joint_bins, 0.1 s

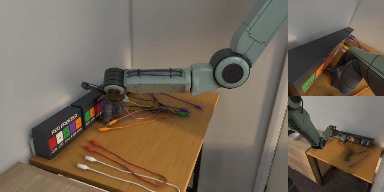R joints -25 21 67 -39 -81 108, 665 124 4, 26 8 -96, 28 -96 0, 0, tips 23 43 128, 25 67 130, 8 53 77, -13 50 69. Torso joints 721. Camera 130 798 494, 44 -80 -41, -88 -48 0

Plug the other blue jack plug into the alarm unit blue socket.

128 123 141 130 117 127 0 128 128 128 128 128 128 128 128 128 128 128 128 128
